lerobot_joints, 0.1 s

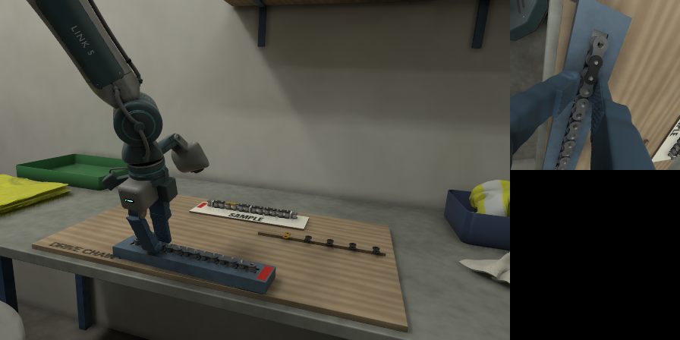R joints 40 8 139 24 21 40, 355 -222 57, 27 -4 -96, 94 -19 28, 20. Torso joints 64. Base. Camera -247 -481 345, 97 13 -22, 14 -99 5
{"j1.pos": 39.7, "j2.pos": 7.6, "j3.pos": 139.0, "j4.pos": 24.1, "j5.pos": 21.4, "j6.pos": 40.1, "grip.pos": 22, "t1.pos": 64.2, "forward.pos": 0.0, "left.pos": 0.0, "turn_left.pos": 0.0}

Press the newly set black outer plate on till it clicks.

{"j1.pos": 38.4, "j2.pos": 5.9, "j3.pos": 139.2, "j4.pos": 17.6, "j5.pos": 21.3, "j6.pos": 47.6, "grip.pos": 22, "t1.pos": 64.3, "forward.pos": 0.0, "left.pos": 0.0, "turn_left.pos": 0.0}
